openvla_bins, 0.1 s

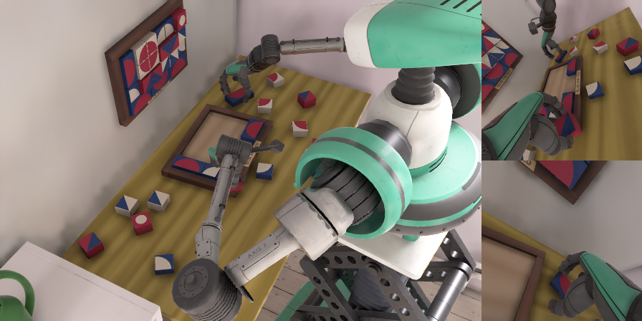R -14 -203 1579, -1 70 71, -80 -43 41, 56, tips 15 11 125, 24 82 125, 7 82 125, -10 40 66, -21 39 60. L -21 38 1302, -1 70 71, 18 70 -69, 39, tips 15 -18 124, 24 -72 126, 6 -72 125, -10 -42 56, -22 -42 51. Base. Camera 1045, 1 -70 -72

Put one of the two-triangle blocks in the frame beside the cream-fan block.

130 122 136 128 138 139 148 128 128 128 128 128 128 128 128 128 128 128 128 128 128 128 124 120 136 128 110 110 63 128 128 128 128 128 128 128 128 128 128 128 128 128 128 128 128 128 128
